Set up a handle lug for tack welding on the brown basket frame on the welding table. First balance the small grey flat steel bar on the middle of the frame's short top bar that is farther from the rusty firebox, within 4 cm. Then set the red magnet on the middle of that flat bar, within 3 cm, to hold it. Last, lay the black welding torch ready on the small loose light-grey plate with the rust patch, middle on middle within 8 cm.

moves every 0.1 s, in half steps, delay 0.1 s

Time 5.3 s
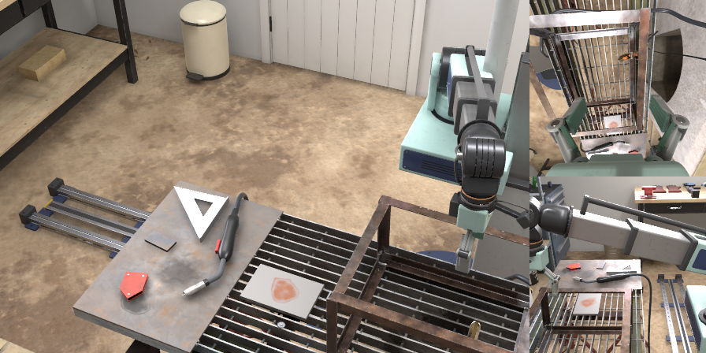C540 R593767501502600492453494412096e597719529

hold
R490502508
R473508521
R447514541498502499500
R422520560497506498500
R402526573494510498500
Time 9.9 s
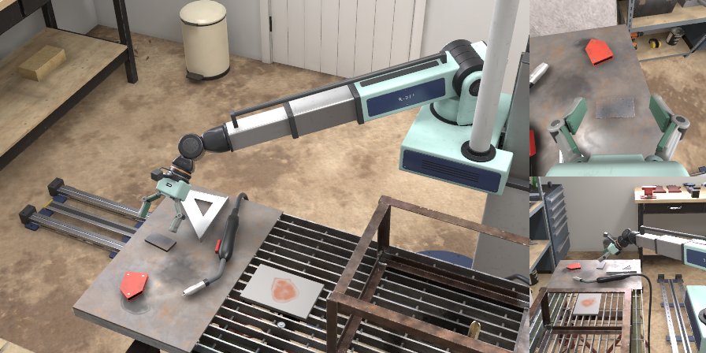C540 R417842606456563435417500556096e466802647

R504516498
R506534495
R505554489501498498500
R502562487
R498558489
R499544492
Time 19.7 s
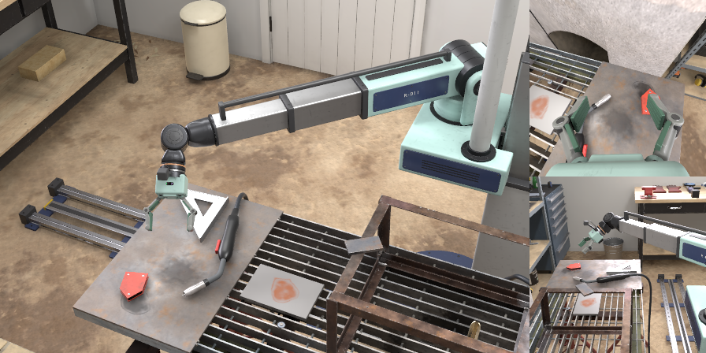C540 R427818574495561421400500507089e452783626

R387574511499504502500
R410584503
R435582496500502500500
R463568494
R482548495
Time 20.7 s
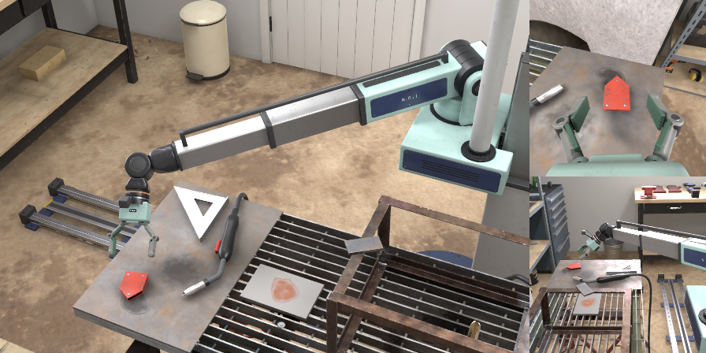C540 R406839574492561421400500510089e434801626

R503518495500502500495
R506540492500504500490
R506564487500506500500
R505572486500506500500
R503566485
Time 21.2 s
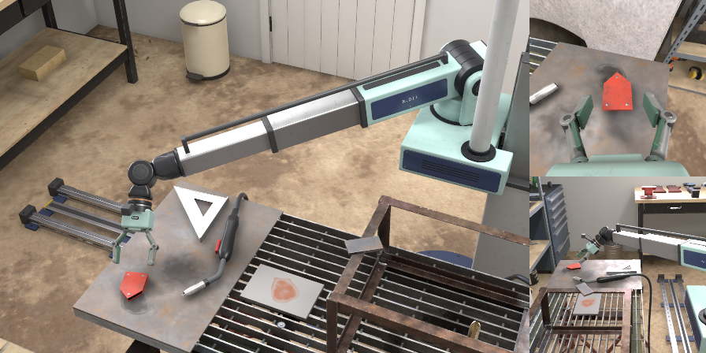C540 R406847573490561421401500512079e436809624

R501548488
R500528493
hold
hold
R500500500500500500467
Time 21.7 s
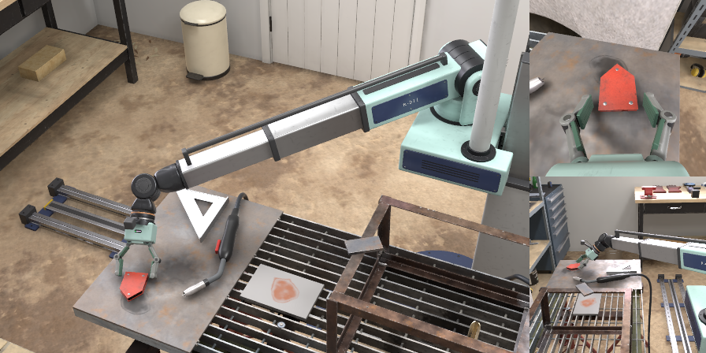C540 R407854571490560421401500513079e436814623

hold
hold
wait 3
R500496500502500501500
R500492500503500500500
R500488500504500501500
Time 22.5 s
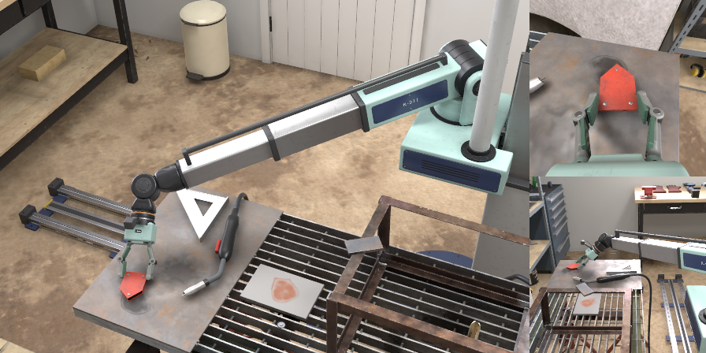C540 R407854571490561421401500513060e436814623

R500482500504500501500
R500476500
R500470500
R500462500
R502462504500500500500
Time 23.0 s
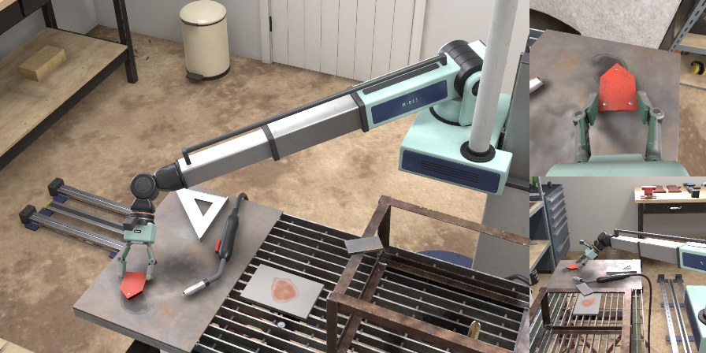C540 R406851571490562423401500513060e436810622

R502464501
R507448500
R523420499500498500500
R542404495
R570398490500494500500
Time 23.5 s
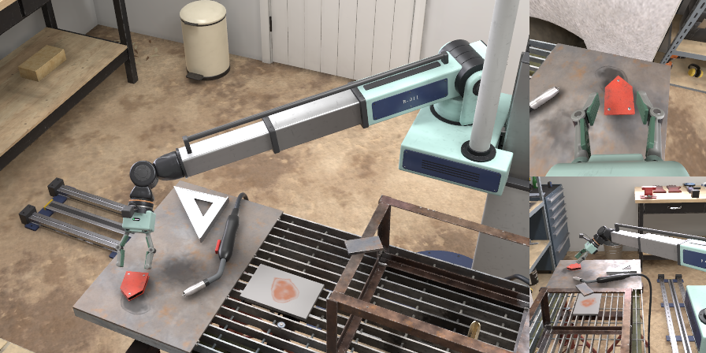C540 R408839571490563423401500513059e439798622

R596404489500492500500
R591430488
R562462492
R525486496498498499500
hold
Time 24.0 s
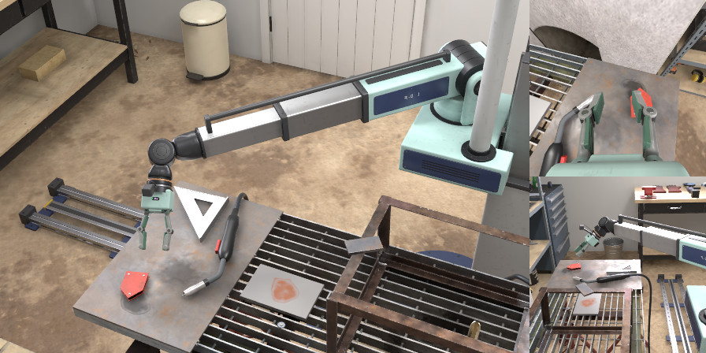C540 R424824569492563423400500510046e452786621

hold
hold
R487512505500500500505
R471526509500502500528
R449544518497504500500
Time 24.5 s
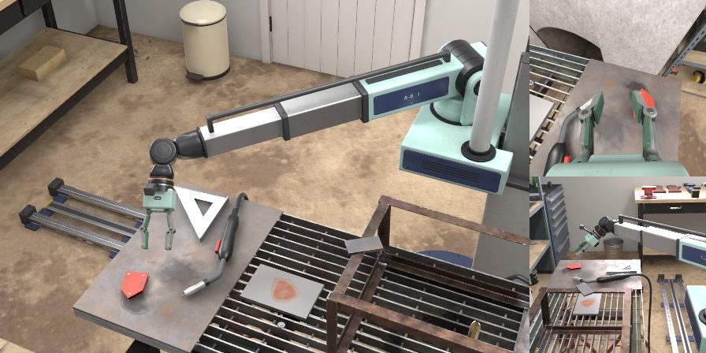C540 R423824570493562422400500509046e450788622

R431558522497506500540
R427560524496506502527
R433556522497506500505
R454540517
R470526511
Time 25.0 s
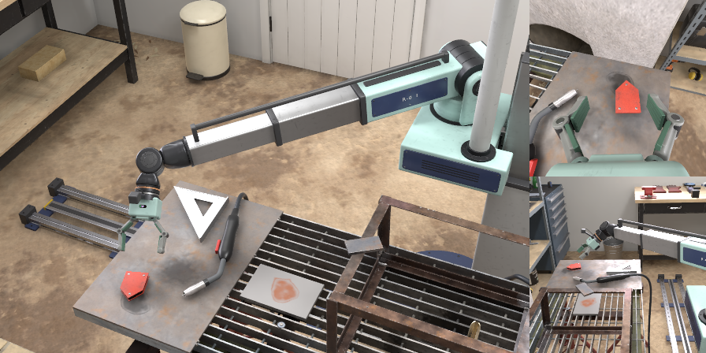C540 R410836574490561421401500513090e439799626

R484516506
hold
hold
hold
R498520496500500500494
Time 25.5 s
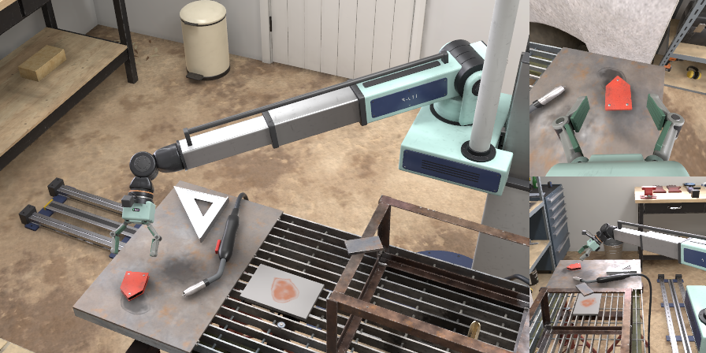C540 R407838575490561421401500513090e437801626

R496540492500500500490
R494564488
R495572487
R498566486
R498550489
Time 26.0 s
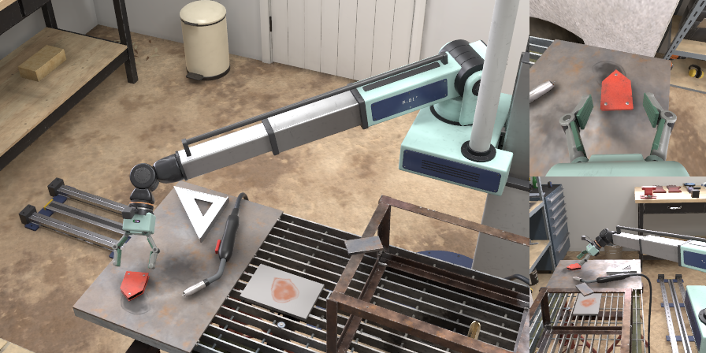C540 R406850573490560421401501513080e436811624

R499528492
R500514497
hold
R500500500500500500466
hold
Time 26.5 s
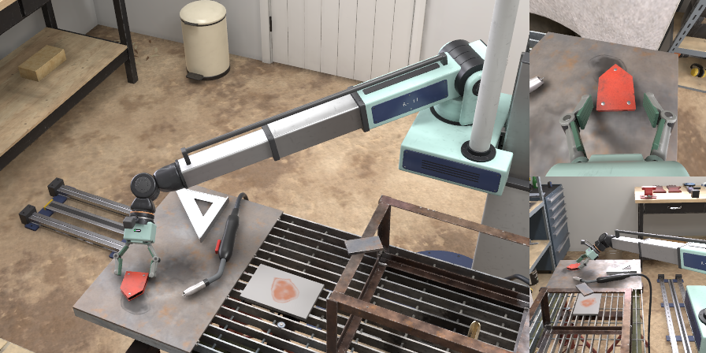C540 R406853572490560421401500513079e436814623

hold
hold
R494500501500502503500
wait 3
R496498499502502501500
R496494499503502502500
R494492501504502501500
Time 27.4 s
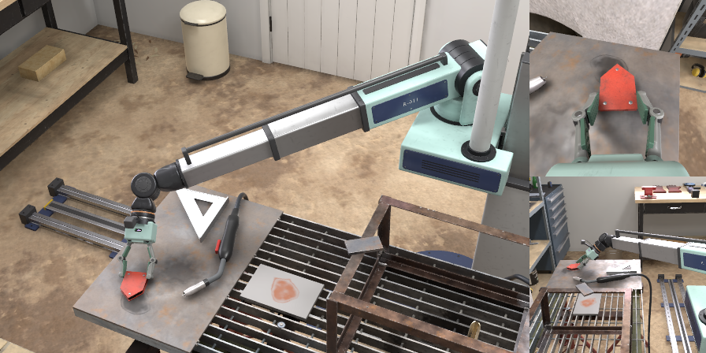C540 R407853572491561421401501513059e436814623

R494488501504502501500
R494486501504502501500
R494484501
hold
R494484501499502502500
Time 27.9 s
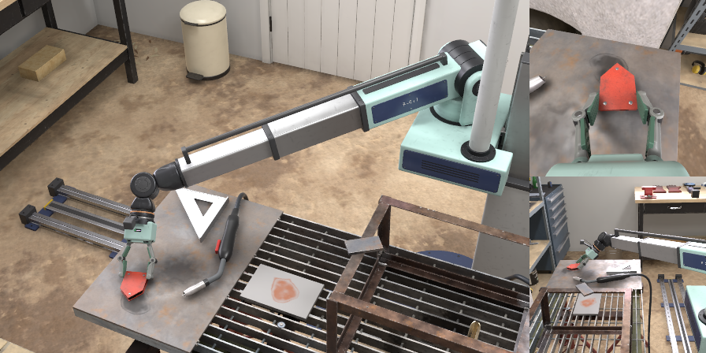C540 R407853572491564424401501513059e436812622

hold
hold
R494482501502502501500
R493480500504502501500
R493478500507502500500
R493476500509502501500
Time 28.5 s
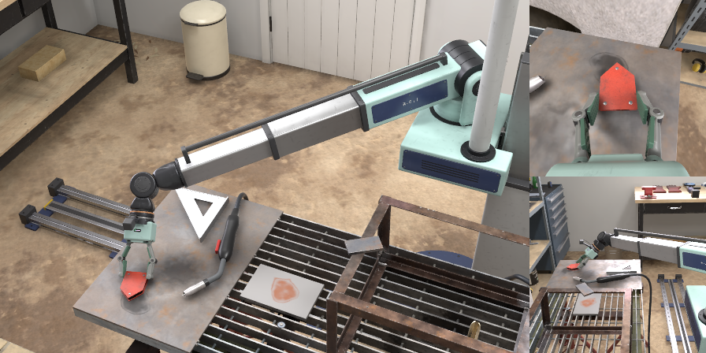C540 R407853572491566426401501513059e436810621

R493476500507502500500
R494474498504502501500
hold
hold
hold
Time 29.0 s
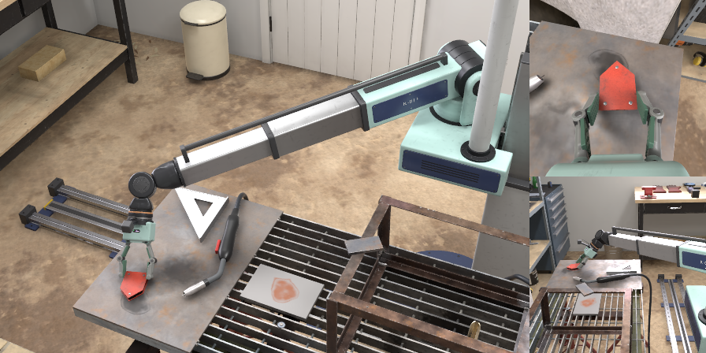C540 R407853572491571430401501513059e436808619

R493474500497502498500
R490474500495502494500
R492478504495500489500
R493496503496500488500
R494496501498500489500
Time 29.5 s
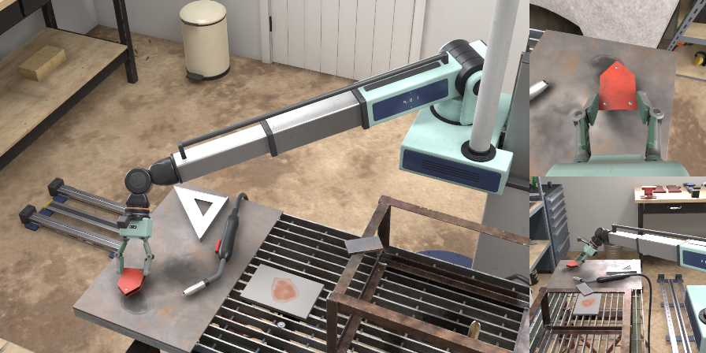C540 R405850572494570429401506514059e432806620

R497494500498500489500
hold
hold
hold
R502478501
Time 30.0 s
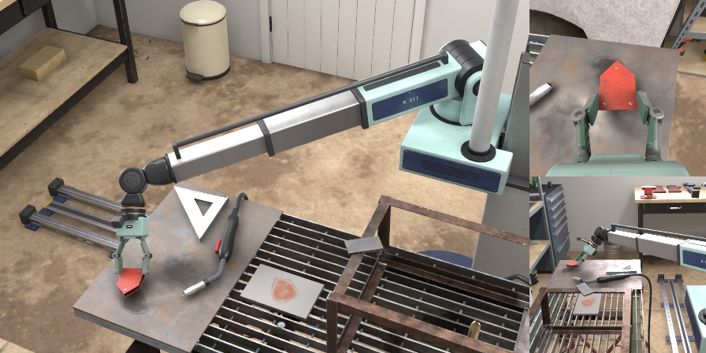C540 R405849572498570428401511514059e430806620

R504454501
R518422498
R534400497499498502500
R562394492499496502500
R583400490499494502500
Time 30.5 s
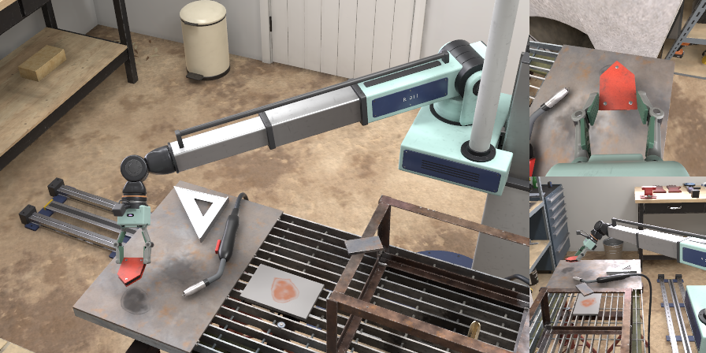C540 R409835571498570428401510513059e435793619

R605414486499494502500
R618428485499492502500
R625438485500492503500
R628442484500490503500
R628442484500490503500
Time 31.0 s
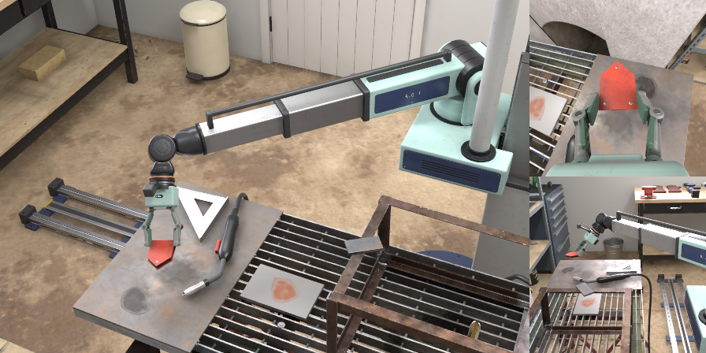C540 R433819568500570428401508508059e457779617

R629444483499490502500
R628444484498490503500
R628444484498490503500
R628444484500490503500
R628444484500490503500
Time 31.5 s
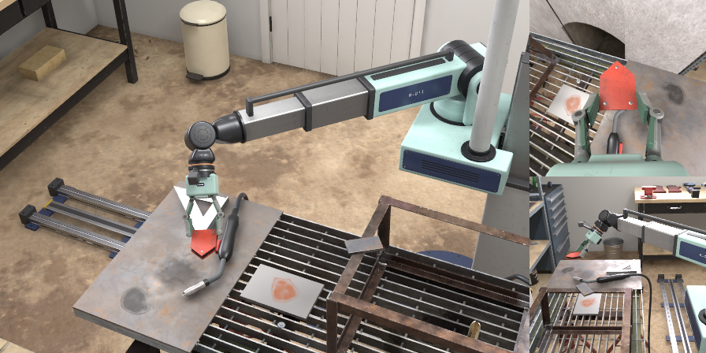C540 R460808565504570429400506501059e481769615

R628444484500490503500
R628444484499490502500
R628444484499490502500
R628444484499490502500
R628446484500490503500
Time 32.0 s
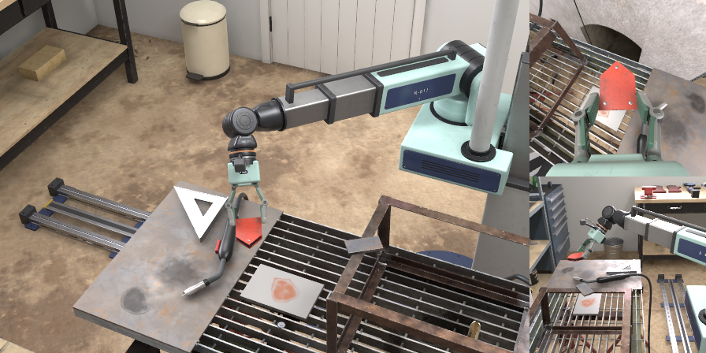C540 R487796562507570429400504494059e505759613

R629448483499490504500
R630452481499490504500
R633456481499490502500
R635464482499492502500
R635472482499492502500
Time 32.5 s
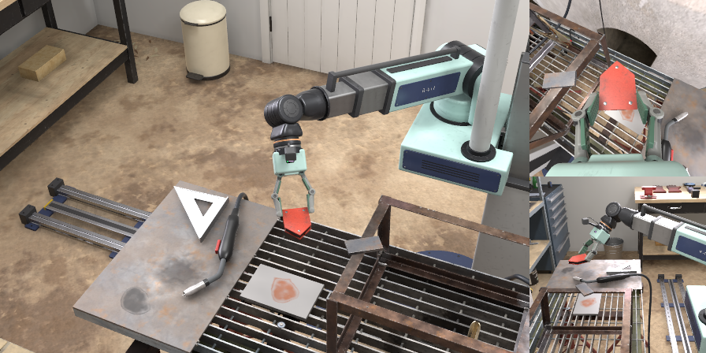C540 R515786558510571430401501487059e529751611

R637484479
R633494478
R620510479
R600520482498498499500
R568526489
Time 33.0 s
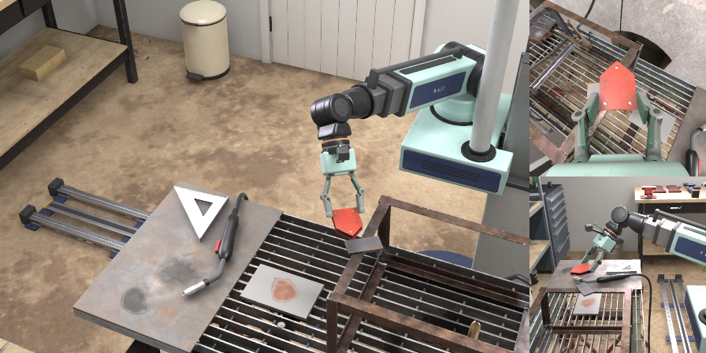C540 R541786553511571430401500485059e553751609

R538524495
R516518499
R506510499
hold
hold
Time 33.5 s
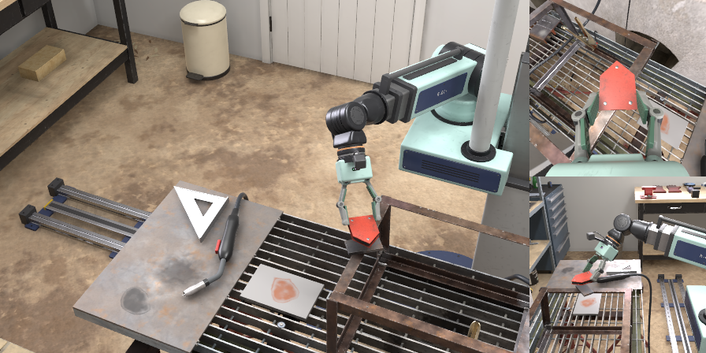C540 R546790552512571430401501484059e557755609

hold
R499514502
R499528502
R499542502
R499542502
R502534501
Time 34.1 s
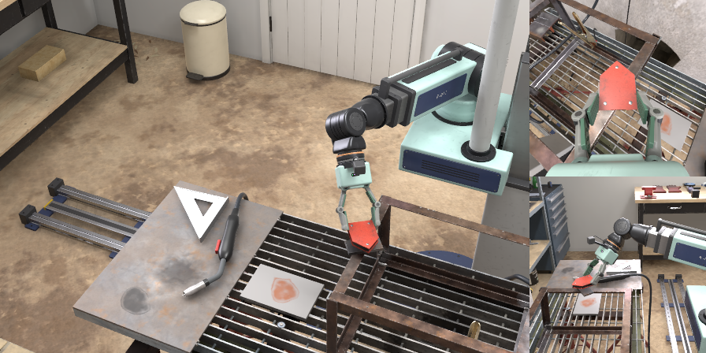C540 R546796553512571430401501484059e557759609

R502524501
hold
hold
hold
R500502500500500500522
hold
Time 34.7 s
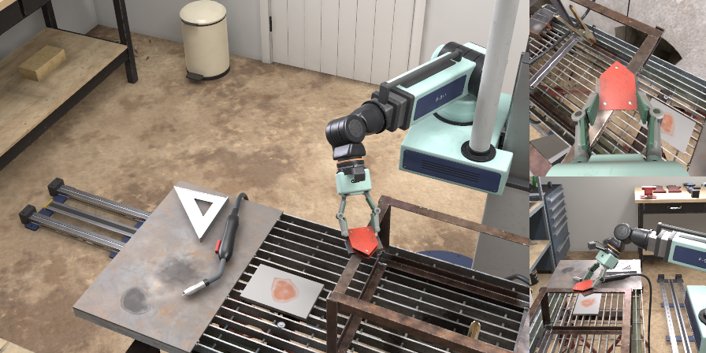C540 R546799553512571430401501484059e557762610

hold
hold
hold
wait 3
R499482504
R495460511
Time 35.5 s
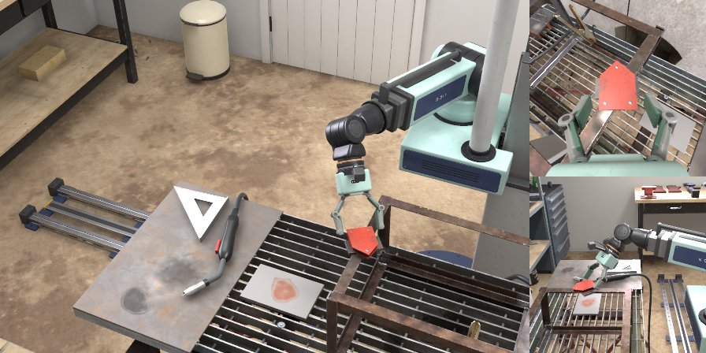C540 R546799553512571430401501484082e557762610

R476436517
R452426520
R417440518500502500500
R389466515500504500497
R373494521500508500500
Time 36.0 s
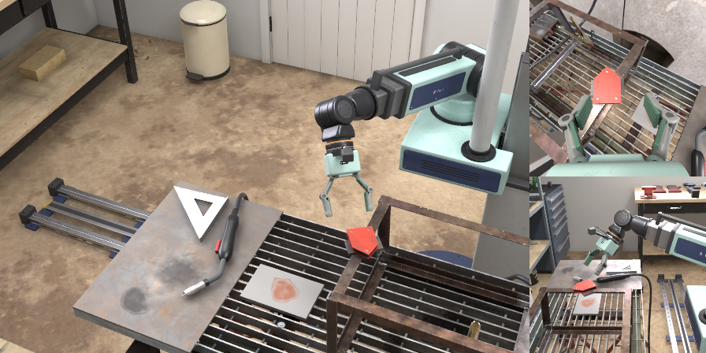C540 R535787556511571430401501485082e547752612

R371514534500512500494
R380528553500514500500
R391538568499514502500
R401548579499514502500
R409554588499516502495
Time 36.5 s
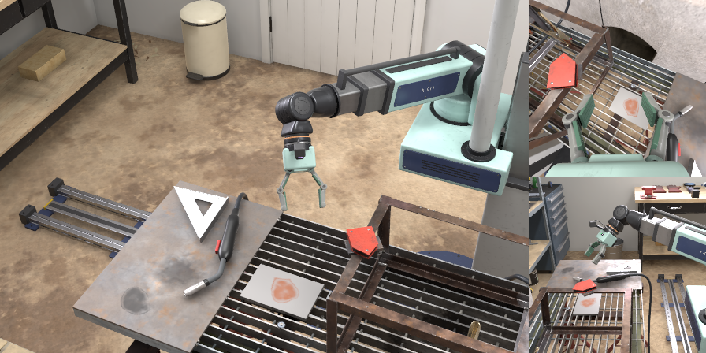C540 R510792567505570429400501494076e529756620

R414558591500516500500
R418560594500516500500
R419560595502514501500
R419560595500514503496
R419560595500514503500
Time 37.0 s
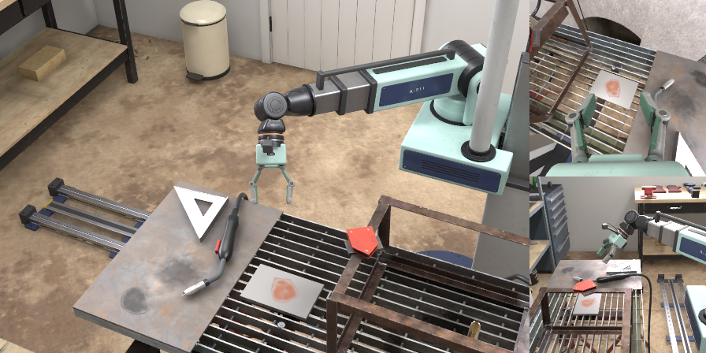C540 R492804587497570428400500504066e517766636

R420562593500516500500
R420568590500514500500
R422574587500514500500
R426584578502510501500
R433592565502508501497
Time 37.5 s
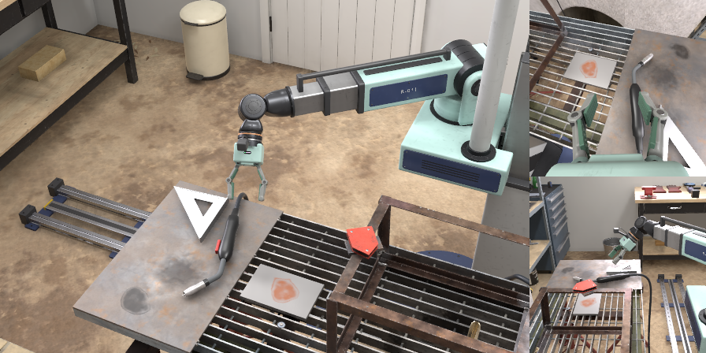C540 R476819605490569428401500514067e506779651

R446594545
R462588527
R478568511
R490546500
R497526498
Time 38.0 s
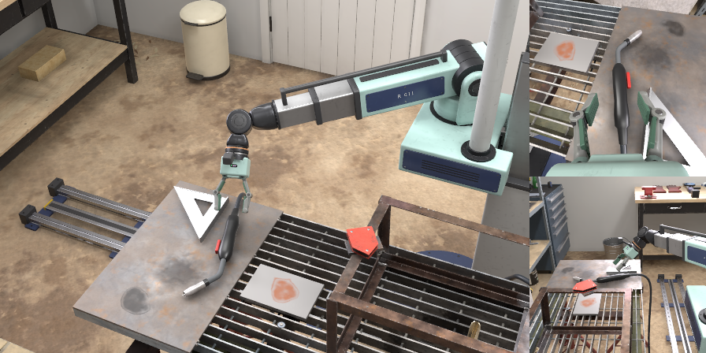C540 R468836611489569429401500516064e499793656

R500512497
hold
hold
hold
R498520496500500500495
R494540491500498500490
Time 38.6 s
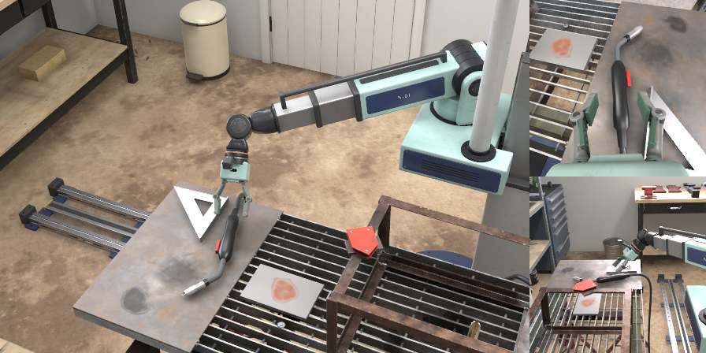C540 R468837611488570429401500516064e498794655

R491564484500496500500
R491572481500494500500
R494566484
R495550489
R499528494
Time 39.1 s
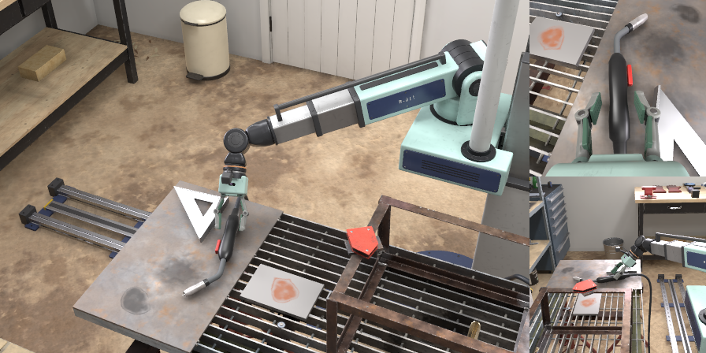C540 R466850608490569429401500513054e495806653

hold
R500504500
R500502500500500500466
hold
R500500500
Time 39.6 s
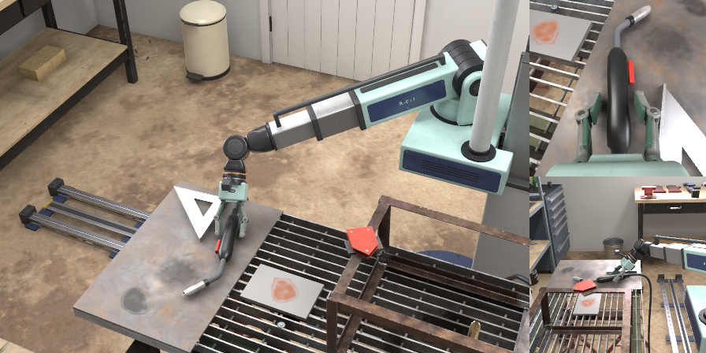C540 R466852607490569429401500513054e495807652

hold
hold
hold
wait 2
R500484500
R501468498
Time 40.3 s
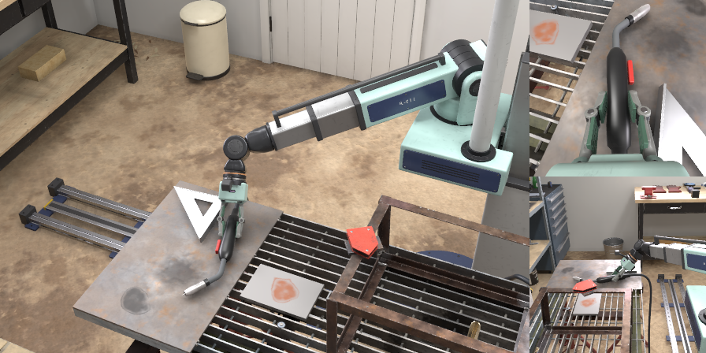C540 R466853607490569429401500513034e495807652

R509440494
R522424486
R547426467502502501500
R573436448502502501500
R593460433502504501500
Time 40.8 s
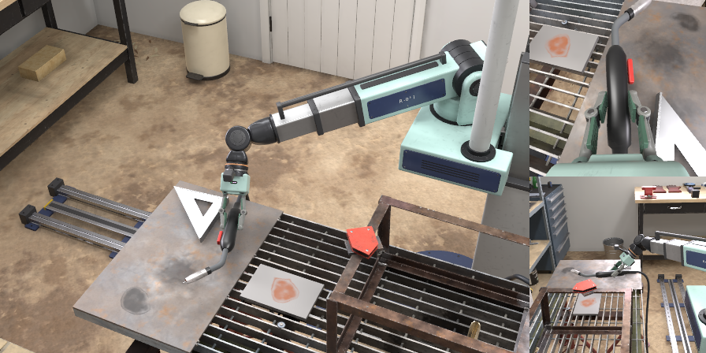C540 R470841604490569428401500514033e502796649

R602478427500506500500
R606492425500506500500
R606498425501506498500
R606500425503504500500
R603506426503506500500
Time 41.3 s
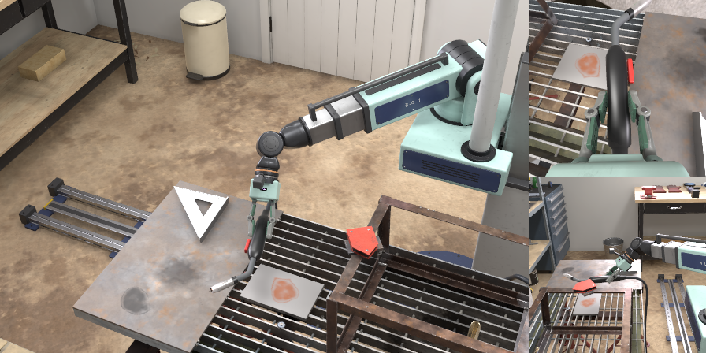C540 R492838588486569429402500519033e525794636

R593526433500504500500
R577548446500504500500
R551560465
R528558481
R513546492
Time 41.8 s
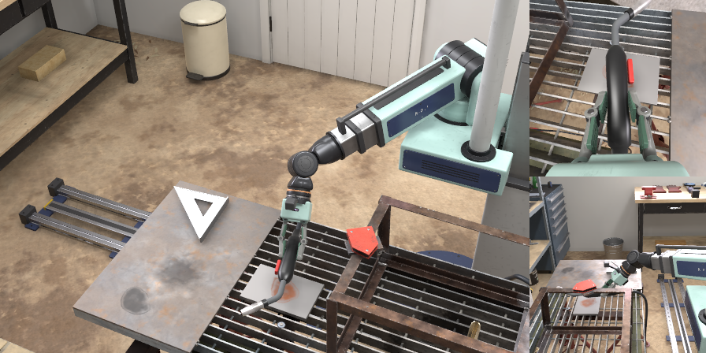C540 R508846576484570430402500521033e539801628

R504532498
R501518498
hold
hold
hold
